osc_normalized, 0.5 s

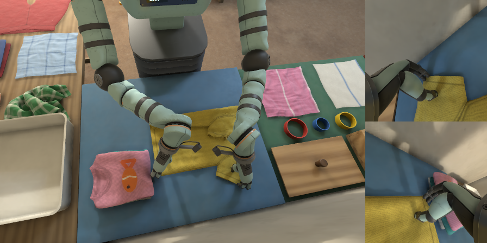R 579 -92 14, 0 -1 -100, 71 -70 0, 36, tips 13 15 105, 17 64 105, 3 63 105. L 653 163 14, 1 -1 -100, -97 -25 -1, 37, tips 13 -15 104, 18 -64 106, 3 -64 105. Base. Camera 681 -76 681, -37 11 -92, 16 98 6

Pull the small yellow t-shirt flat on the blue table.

[-0.027, 0.023, -0.003, 0.000, 0.000, 0.000, 0.44, -0.001, 0.052, 0.001, 0.000, -0.047, 0.000, 0.000, -0.053, -0.006, -0.030, -0.008, 0.000, 0.000, 0.000, 0.000, 0.46, 0.000, -0.043, 0.000, -0.001, 0.064, 0.001, 0.000, 0.056, 0.000, 0.000, 0.000, 0.000]
